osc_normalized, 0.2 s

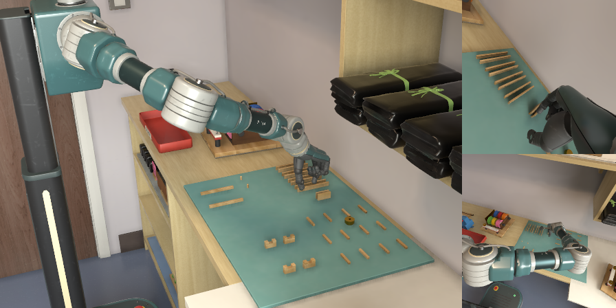R 581 -295 74, 0 0 -100, 93 37 0, 20, tips 15 22 124, 15 71 125, 6 43 74, -10 40 66, -21 39 59. Base. Camera -57 -1569 833, 28 86 -43, 94 -33 -4

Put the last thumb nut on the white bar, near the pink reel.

[0.081, -0.273, -0.030, 0.003, 0.006, -0.048, 0.59, 0.000, 0.000, 0.000, 0.000, 0.000, 0.000, 0.000, 0.000, 0.000, 0.000, 0.000, 0.000, 0.000, 0.000, 0.000, 0.000, 0.000, 0.000]
